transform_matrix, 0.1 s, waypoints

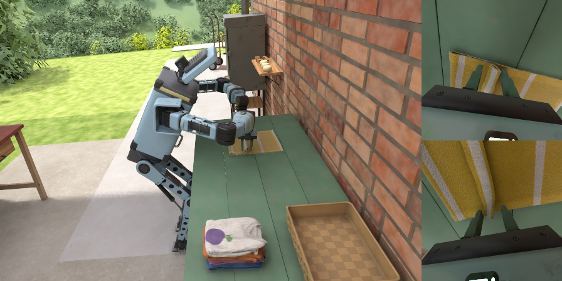R 475 -151 814, -9 -1 -100, 100 0 -9, 40. L 464 119 815, -9 1 -100, 100 2 -9, 40. Base. Camera 332 -1804 1717, -4 89 -45, 100 0 -9
right matrix: 0.000 0.996 -0.085 0.475 1.000 0.000 -0.007 -0.151 -0.007 -0.085 -0.996 0.814; gripper: 0.040
left matrix: -0.015 0.996 -0.088 0.464 1.000 0.015 0.007 0.119 0.008 -0.088 -0.996 0.815; gripper: 0.040
base: 0.000 0.000 0.000

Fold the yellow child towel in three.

right matrix: 0.001 0.999 -0.032 0.475 1.000 -0.001 -0.005 -0.150 -0.005 -0.032 -0.999 0.813
left matrix: -0.016 0.999 -0.034 0.463 1.000 0.017 0.006 0.118 0.007 -0.033 -0.999 0.813
